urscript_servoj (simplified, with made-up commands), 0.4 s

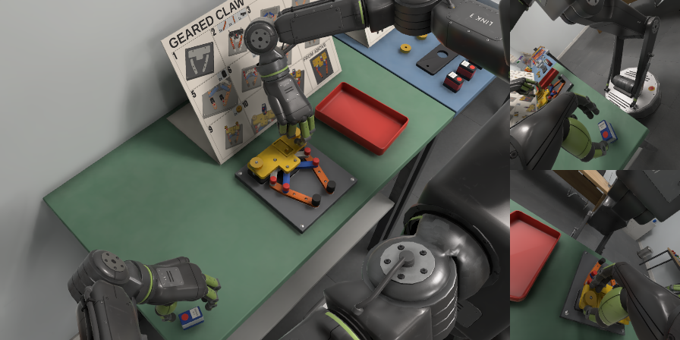R joints 83 11 -103 59 123 -96 -124, 447 -55 68, -1 1 -100, -99 17 2, 32, tips 15 23 125, 23 70 125, 6 70 125, -10 40 66, -22 39 59. L joints 69 83 -90 103 121 -75 -101, 307 363 62, -2 0 -100, 35 94 0, 50, tips 15 -14 124, 24 -79 125, 6 -79 125, -10 -40 66, -21 -39 60. Torso joints 381. Base. Camera 16 492 915, 40 -40 -82, -70 -71 0
right: servoj([1.4555, 0.1929, -1.7898, 1.0361, 2.1521, -1.6674, -2.1719])
right: rq_move(169)
right: set_thumb([0.015, 0.023, 0.125])
right: set_index([0.023, 0.070, 0.125])
right: set_middle([0.006, 0.070, 0.125])
right: set_ring([-0.010, 0.040, 0.066])
right: set_little([-0.022, 0.039, 0.059])
left: servoj([1.2102, 1.4522, -1.5744, 1.7918, 2.1191, -1.3056, -1.7674])
left: rq_move(122)
left: set_thumb([0.015, -0.014, 0.124])
left: set_index([0.024, -0.079, 0.125])
left: set_middle([0.006, -0.079, 0.125])
left: set_ring([-0.010, -0.040, 0.066])
left: set_little([-0.021, -0.039, 0.060])
set_torso([0.381])
set_base([0.000, 0.000, 0.0000])

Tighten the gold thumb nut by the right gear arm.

right: servoj([1.4807, 0.1420, -1.8446, 1.0064, 2.1415, -1.7160, -2.2998])
right: set_thumb([0.015, 0.022, 0.125])
right: set_middle([0.005, 0.071, 0.125])
right: set_ring([-0.010, 0.041, 0.065])
right: set_little([-0.021, 0.039, 0.059])
left: servoj([1.2113, 1.4522, -1.5736, 1.7932, 2.1193, -1.3072, -1.7649])
left: rq_move(121)
left: set_index([0.023, -0.079, 0.125])
set_torso([0.380])
set_base([0.000, 0.000, -0.0001])
